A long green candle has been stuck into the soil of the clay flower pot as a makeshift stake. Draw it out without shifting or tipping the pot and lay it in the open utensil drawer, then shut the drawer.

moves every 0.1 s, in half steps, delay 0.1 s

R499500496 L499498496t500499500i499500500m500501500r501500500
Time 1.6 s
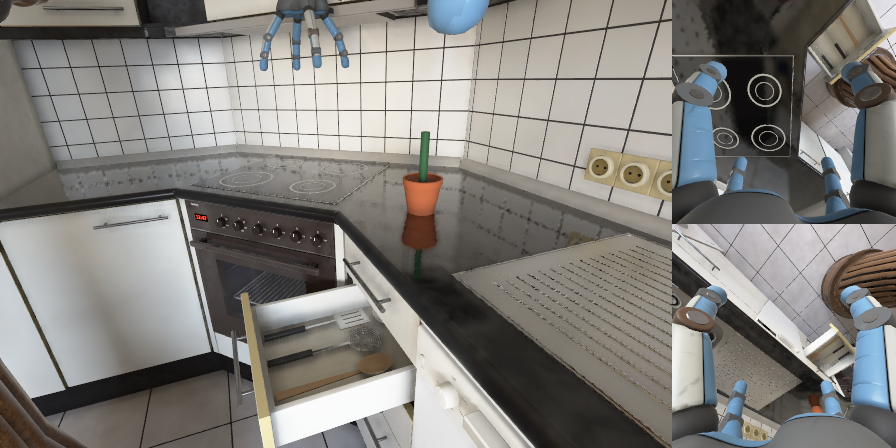C523 R521490262500600500468500595195t500390679i609500679m500609679r391500679e482431357 L481489502500600500532500405195t500610679i610500679m500390679r390500679e376422507

L500504494497498499500t500494500i494500500m500506500r506500500
L502514487492494496500t500488500i488500500m500512500r512500500
L505524482487488493500t500489500i488500500m500512500r512500500
L507530477485484492500t500491500i489500500m500511500r511500500
L509536476480482490500t500494500i489500500m500511500r511500500
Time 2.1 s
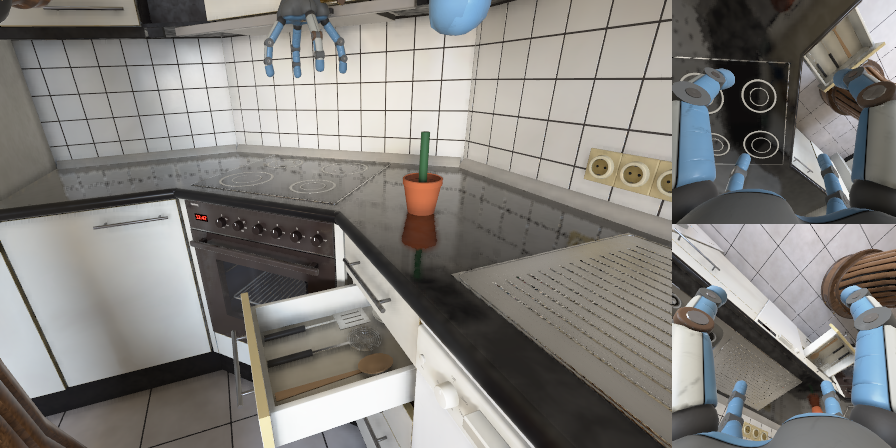C523 R521490262500600500468500595195t500390679i609500679m500609679r391500679e482431357 L482494499503600493538492408175t500598679i597500679m500403679r403500679e375426509

L511538474477480488500t500495500i489500500m500511500r511500500
L512538473475480487500t500495500i489500500m500511500r511500500
L513536475475478487500t500493500i489500500m500511500r511500500
L512534477475478487500t500492500i489500500m500511500r511500500
L512532477475478487500t500491500i488500500m500512500r512500500
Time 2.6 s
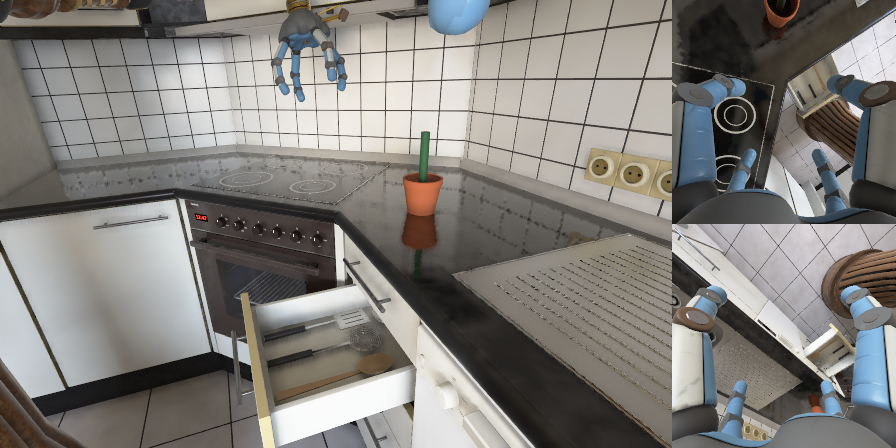C523 R521490262500600500468500595195t500390679i609500679m500609679r391500679e482431357 L487505493517595473553468422149t500588679i581500679m500419679r419500679e370440513

L512532479477478486500t500491500i488500500m500512500r512500500
L512530479476478484500t500491500i488500500m500512500r512500500
L512530479474478485500t500491500i488500500m500512500r512500500
L513528481475478487500t500491500i495500500m500505500r505500500
L515528481475478487500t500490500i495500500m500505500r505500500
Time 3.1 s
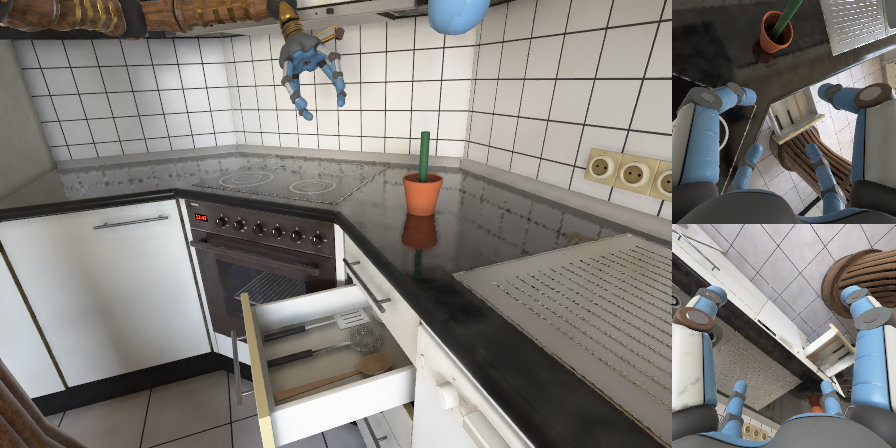C523 R521490262500600500468500595195t500390679i609500679m500609679r391500679e482431357 L492514487538582456563443447115t500572679i563500679m500437679r437500679e360460515

L515528481475478487500t500488500
L515528481477478486500t500498499i494500499m500506499r506500499
L515528481477478486500t500490498i482500496m500518496r518500496
L517528480475478487500t500497500i499500500m500501500r501500500
L517528482475478487500t500491499i493500499m500507499r507500499
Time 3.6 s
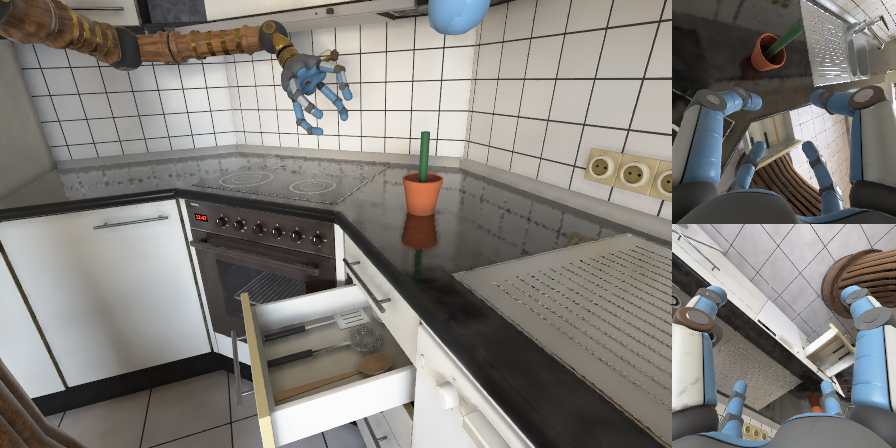C523 R521490262500600500468500595195t500390679i609500679m500609679r391500679e482431357 L498522482557564449563426477090t500559678i551500677m500449677r449500677e352479513

L517526482477478486500t500501501i509500502m500491502r491500502
L520526483477478486500
L520526483475478487500
L522526483475478487500t500501500
L522526483477478486500
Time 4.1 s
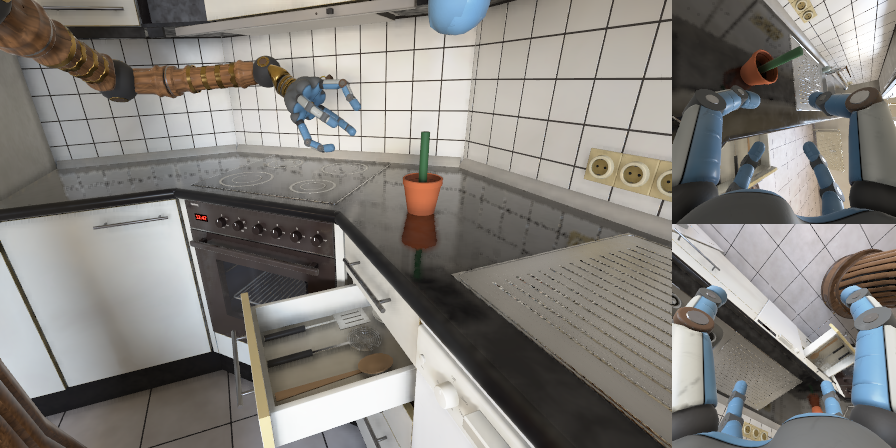C523 R521490262500600500468500595195t500390679i609500679m500609679r391500679e482431357 L504528478573546450556417506099t500560679i559500679m500441679r441500679e348495509

L524526482477478486500
L526524483475478487500
L528524483475476487500
L530526482475476487500
L532526482477478486500
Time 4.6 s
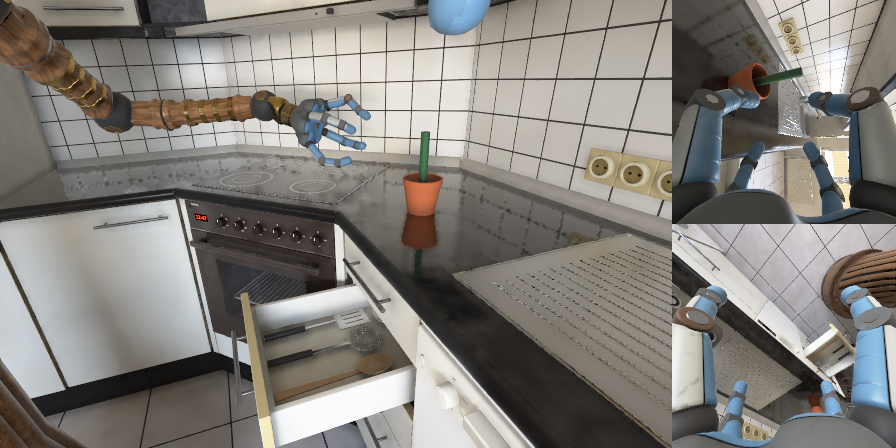C523 R521490262500600500468500595195t500390679i609500679m500609679r391500679e482431357 L513536474589523460539417540100t500560679i559500679m500441679r441500679e346519498

L534526483477478488500
L537524484477478488500
L539524484477478488500
L539522484479480488500
L534518487482484491500
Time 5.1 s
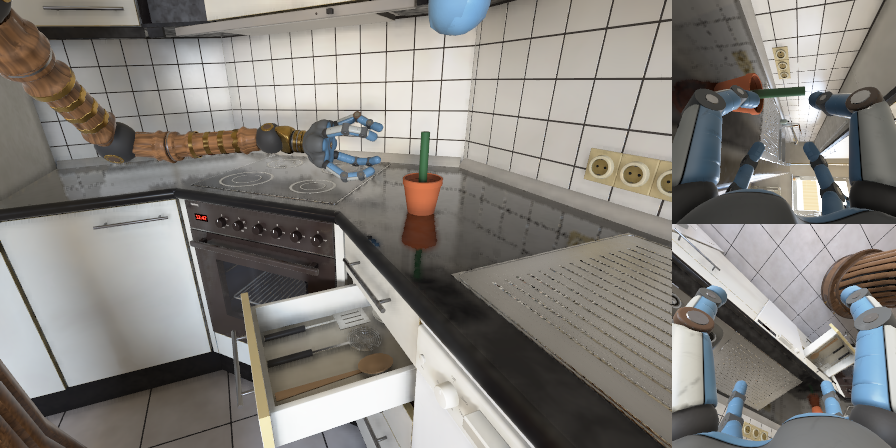C523 R521490262500600500468500595195t500390679i609500679m500609679r391500679e482431357 L524543471597505475520425563100t500560679i559500679m500441679r441500679e351538484

L530514488486486494500
L518510492492490496500
L507502496497496497500
hold
hold
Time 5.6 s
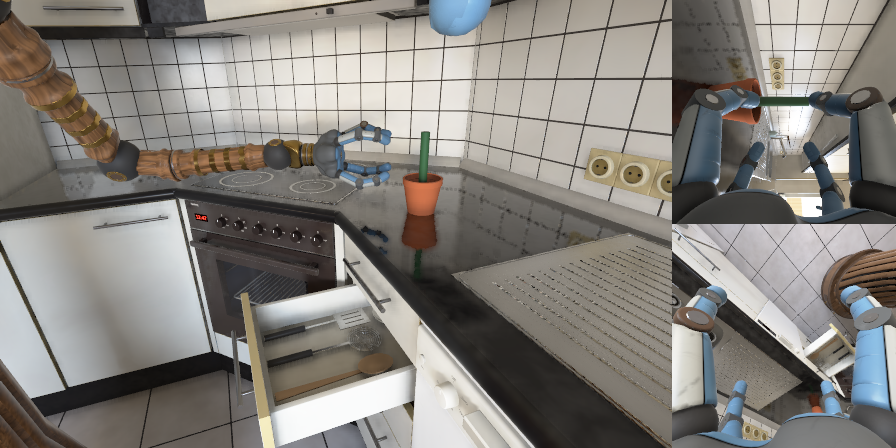C523 R521490262500600500468500595195t500390679i609500679m500609679r391500679e482431357 L529545470598500482513429570100t500560679i559500679m500441679r441500679e355544477

L497498497
hold
hold
L498494494
hold
L497496497
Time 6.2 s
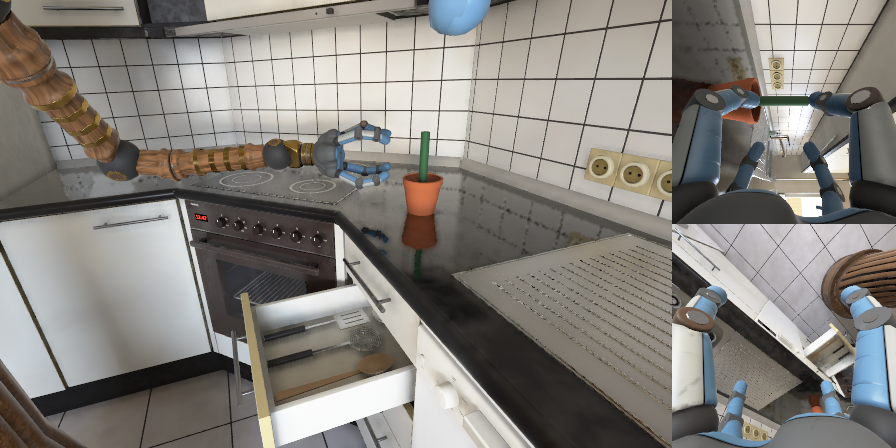C523 R521490262500600500468500595195t500390679i609500679m500609679r391500679e482431357 L529545470598500482513429570100t500560679i559500679m500441679r441500679e355544477

hold
hold
L519496494t500497500i497500500m500503500r503500500
L543496491t500492500i491500500m500509500r509500500
L559496488t500488500i488500500m500512500r512500500
L565496488t500488500i488500500m500512500r512500500
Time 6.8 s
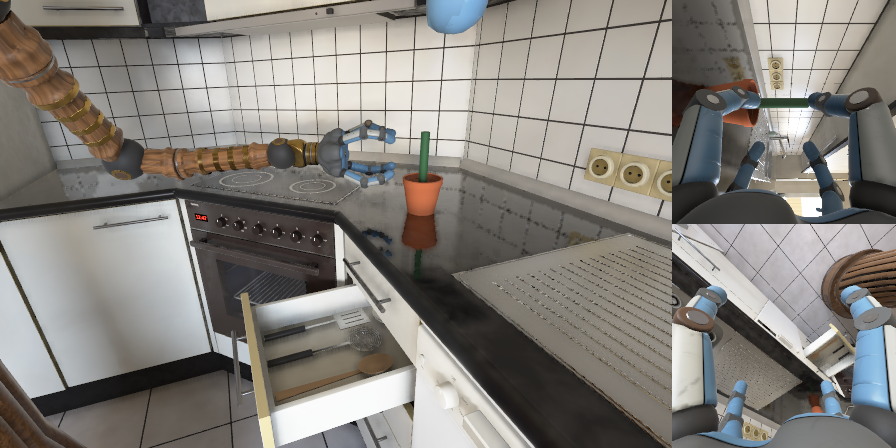C523 R521490262500600500468500595195t500390679i609500679m500609679r391500679e482431357 L535544469598500481513429570090t500555679i554500679m500446679r446500679e363543479

L563496488t500489500i489500500m500511500r511500500
L555496489t500494498i491500497m500509497r509500497
L541494491t500499500i498500500m500502500r502500500
L527496493t500497500i496500499m500504499r504500499
L513498496t500489497i485500495m500515495r515500495
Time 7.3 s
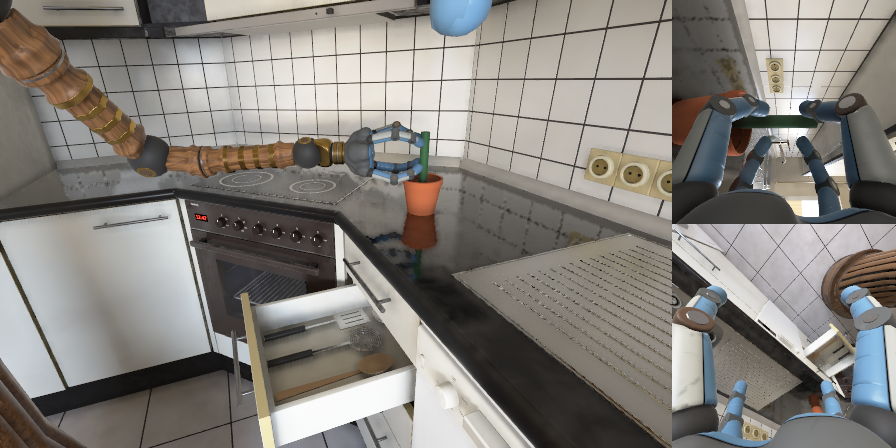C523 R521490262500600500468500595195t500390679i609500679m500609679r391500679e482431357 L550544467598500481513429570065t500543678i542500678m500458678r458500678e377541478

L503496497t500498501i499500501m500501501r501500501
Lt500495498i492500498m500508498r508500498
Lt500505502i508500503m500492503r492500503
Lt500500501i501500502m500499502r499500502
Lt500499502i500500502m500500502r500500502
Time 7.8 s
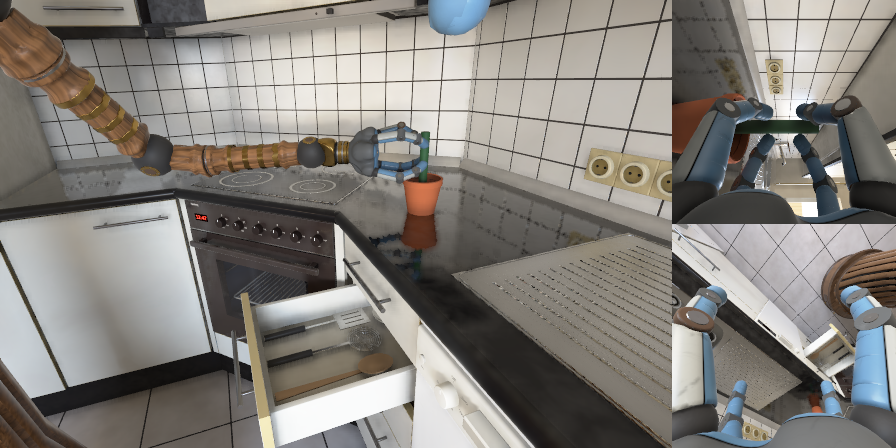C523 R521490262500600500468500595195t500390679i609500679m500609679r391500679e482431357 L552544467598500482513429570052t500537677i534500677m500466677r466500677e378541478

hold
Lt500495500i495500500m500505500r505500500
Lt500495500i495500500m500505500r505500500
Lt500495500i495500500m500505500r505500500
Lt500495500i495500500m500505500r505500500
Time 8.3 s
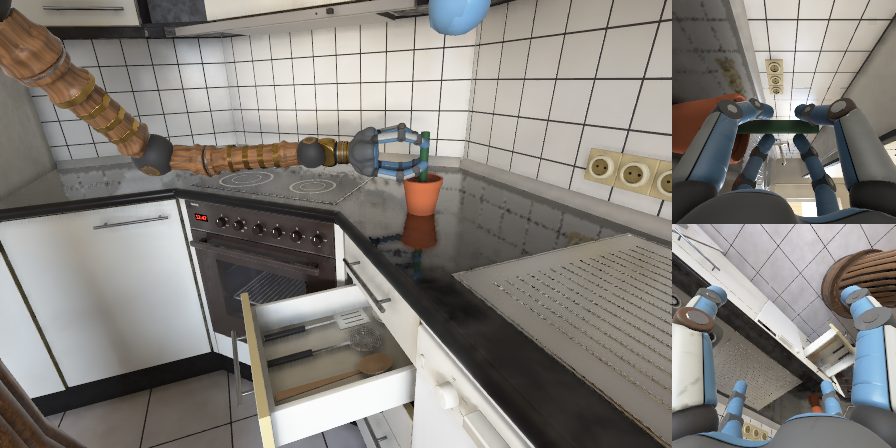C523 R521490262500600500468500595195t500390679i609500679m500609679r391500679e482431357 L552544467598500482513429570045t500533679i532500679m500468679r468500679e378541478

Lt500495500i495500500m500505500r505500500
Lt500495500i495500500m500505500r505500500
Lt500495500i495500500m500506500r505500500
Lt500497499i495500498m500505498r505500498
Lt500492495i488500493m500513493r513500493
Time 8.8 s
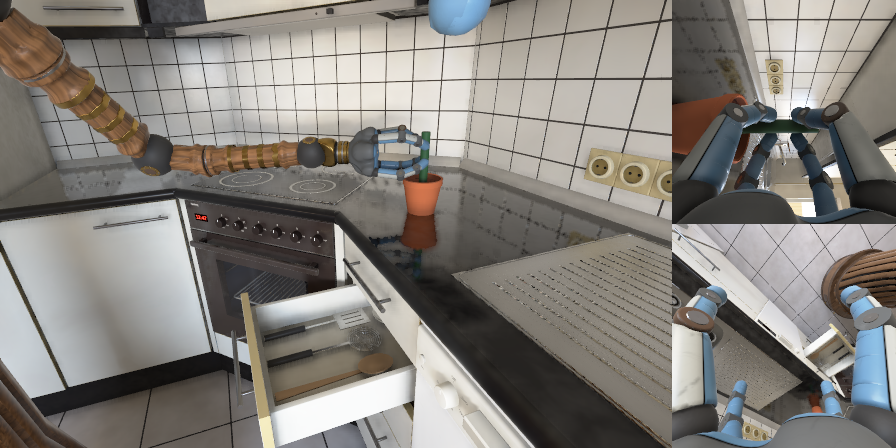C523 R521490262500600500468500595195t500390679i609500679m500609679r391500679e482431357 L552544467598500482513429570035t500527680i527500680m500472680r472500680e378541478

Lt500487492i480500489m501521488r521501488
Lt500486492i480499489m502521488r521502488
Lm503519490r519503490
L497490499i484496491
L497480499r518504490
